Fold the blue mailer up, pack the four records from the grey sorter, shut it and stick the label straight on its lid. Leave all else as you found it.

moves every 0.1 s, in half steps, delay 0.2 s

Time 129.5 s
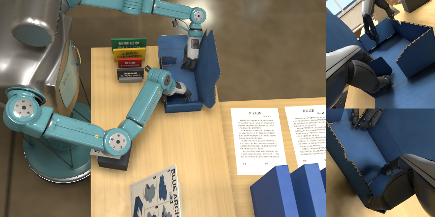C565 R534847419486598484592519535079t519513625i521606624m503608626e482798354 L550858466485596478485520597000t522458622i520446626m504452622e490803504

R508506498488516504500
R508506498490516504500
R508506498490514502500
R508506496490514502500
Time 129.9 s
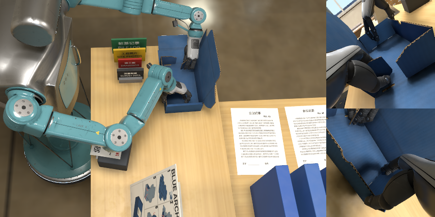C565 R534848418483596479594523526078t519514625i521606624m504608626e483798358 L550858466485596478485520597000t522458622i520446626m504452622e490803504

R508506496490514502500
R510506494492516502500
R508506494494516502500t498489499
R508506490494514500500t497484499
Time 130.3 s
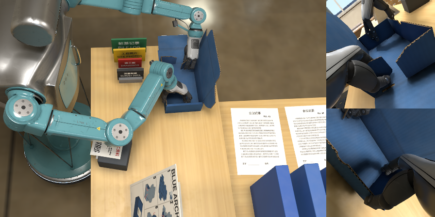C565 R534848417479595475595525516078t520515625i521606624m505609626e484797362 L550858466485596478485520597000t522458622i520446626m504452622e490803504

R508506488496514500500t498484498
R508506488496514502500t499492499
Rt501502500
Rt501507501
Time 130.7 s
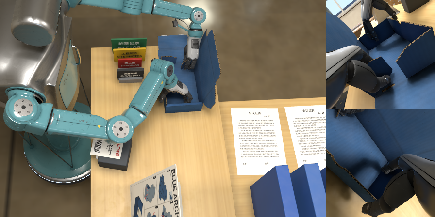C565 R534848417477594475596525509093t517500624i521606624m509609625e484796364 L550858466485596478485520597000t522458622i520446626m504452622e490803504

hold
hold
Rt500502500
R506508486496510502500
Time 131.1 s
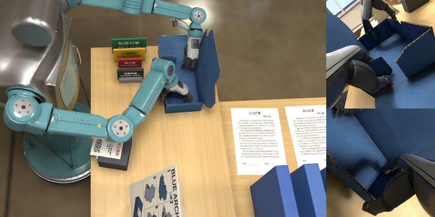C565 R534848417477594475596526507087t518505624i521606624m509609625e484796365 L550858466485596478485520597000t522458622i520446626m504452622e490803504

R508508482492514502500
R508508480490516504500
R508510478488514504500
R508510478488512504500
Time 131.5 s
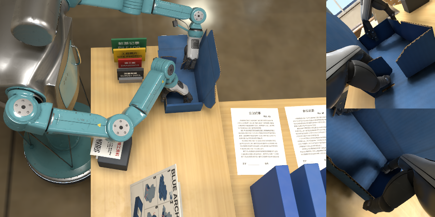C565 R534848417476594475596526504086t518507624i522606624m511609625e484796365 L550858466485596478485520597000t522458622i520446626m504452622e490803504

R508512476490512506500
R508512478492510506500
hold
R506510480
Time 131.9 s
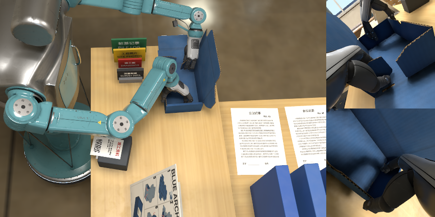C565 R535848416473592472596528501086t518507624i522606624m511609625e485795368 L550858466485596478485520597000t522458622i520446626m504452622e490803504

hold
R506510480494510502500
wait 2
R506512478494514508500e502488506
R506514478494516512500e504484510
R506516478494514516500e504486514
